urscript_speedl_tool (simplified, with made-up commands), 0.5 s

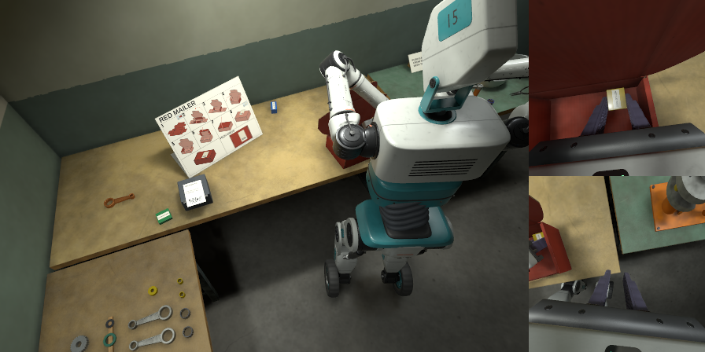R 659 945 958, 0 99 14, 100 0 -1, 30. L 388 1072 1016, -18 90 40, 92 0 40, 40. Base. Camera 1895, -6 80 60, 100 7 0

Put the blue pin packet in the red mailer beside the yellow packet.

right: speedl(in_tool([0.000, 0.000, 0.000, 0.00, 0.00, 0.00]), a=5)
right: rq_move(196)
left: speedl(in_tool([0.003, -0.001, -0.010, 0.00, 0.00, 0.00]), a=5)
left: rq_move(151)
set_base([0.000, 0.000, 0.000])
